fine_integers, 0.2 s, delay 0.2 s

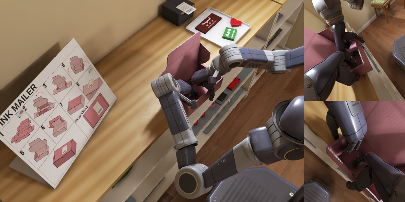R 432 8 823, -23 1 -97, 96 17 -22, 53, tips 15 8 124, 23 80 124, 6 72 126, -10 41 66, -21 39 60. L 471 107 840, 8 -1 -100, -3 100 -1, 21, tips 15 -30 124, 24 -66 125, 6 -67 126, -10 -41 60, -21 -41 54. Base. Camera 82 767 1816, 38 -48 -79, -77 -63 1
43159,752,82327,-19085,-22549,2131,5302,1508,805,12387,2279,8009,12437,565,7205,12585,-987,4051,6591,-2119,3928,5954,47074,10706,84007,-489,30581,-113,2135,1491,-2983,12398,2416,-6577,12544,587,-6658,12575,-978,-4101,5983,-2118,-4085,5369,0,0,0

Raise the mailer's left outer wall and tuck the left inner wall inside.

42556,665,80718,-18819,-22258,2807,6896,1507,795,12384,2490,9011,12582,625,9456,12628,-990,4052,6574,-2087,3931,5954,47245,10829,83490,-454,30605,293,354,1677,-5008,11704,2263,-5548,12236,601,-5602,12156,-978,-4051,6333,-2118,-3935,5719,13,-21,-2
